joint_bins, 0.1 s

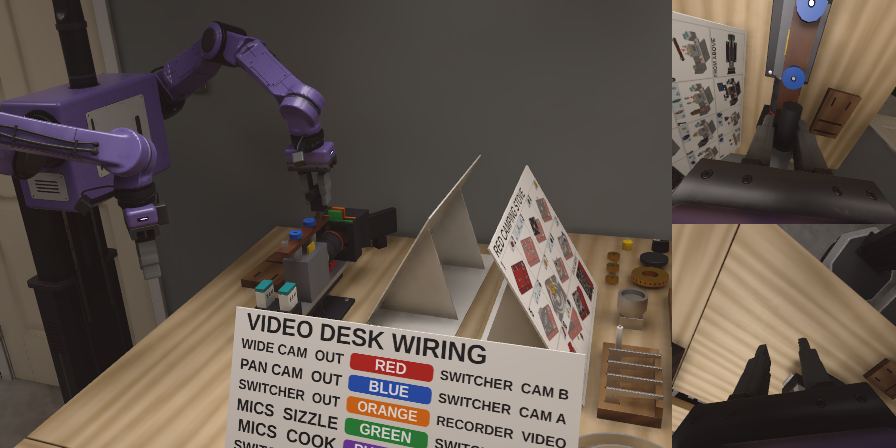R joints 160 60 15 118 87 84 144, 430 -340 250, 0 -1 -100, -71 70 -1, 38. L joints 124 -9 31 60 125 85 -77, 591 43 254, 1 14 -99, -100 -1 -1, 28. Torso joints 811. Base. Camera 1198 -1226 755, -38 85 -37, 92 38 -8

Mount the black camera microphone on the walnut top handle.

127 128 128 128 128 128 128 104 127 128 128 127 128 128 128 49 128 128 128 128
